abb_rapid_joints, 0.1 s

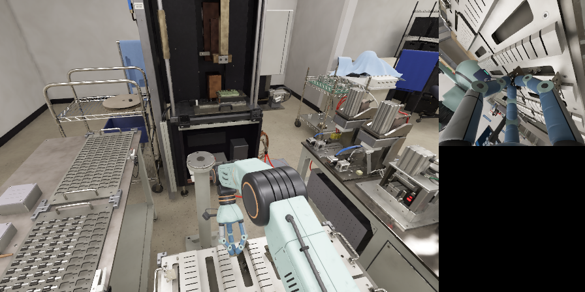R joints -6 58 64 3 95 66, 447 67 878, -69 0 -72, 35 -87 -34, 8, tips 0 -11 146, 11 8 146, -9 5 146. Torso joints 279. Base. Camera 60 193 1550, 82 -16 -54, -19 -98 0
MoveAbsJ [-5.9,57.7,63.5,3.5,94.8,65.7], vmax, fine, tool0;
g_MoveTo 7.5;
Set_thumb [0.0,-10.8,146.5];
Set_index [11.4,7.6,146.1];
Set_middle [-9.3,5.4,146.1];
Set_torso [278.7];
Set_base [0.0,0.0,0.0];

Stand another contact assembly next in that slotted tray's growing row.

MoveAbsJ [-2.0,49.4,78.5,1.1,86.3,63.5], vmax, fine, tool0;
g_MoveTo 0.0;
Set_thumb [0.0,-5.8,144.5];
Set_index [4.4,3.6,142.1];
Set_middle [-3.3,2.5,143.2];
